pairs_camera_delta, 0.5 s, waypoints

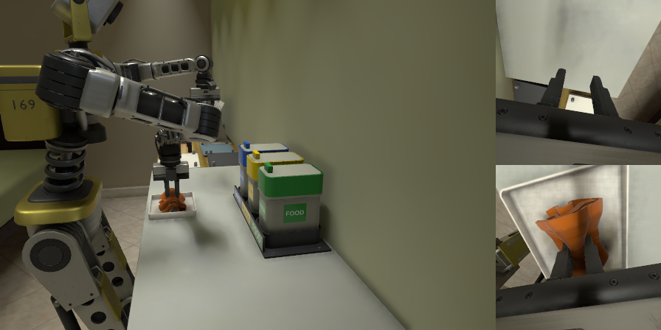R -245 111 1157, 0 96 28, 98 -6 21, 17. L -165 -179 1382, 0 96 28, -98 6 -20, 38. Base. Camera 457, 0 -96 -27

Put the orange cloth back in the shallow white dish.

R: position x=+0 y=-7 z=-2 rotation rx=+0.2 ry=+0.2 rz=+0.0 grip=+59 | L: position x=+0 y=+0 z=+0 rotation rx=+0.0 ry=+0.2 rz=-0.1
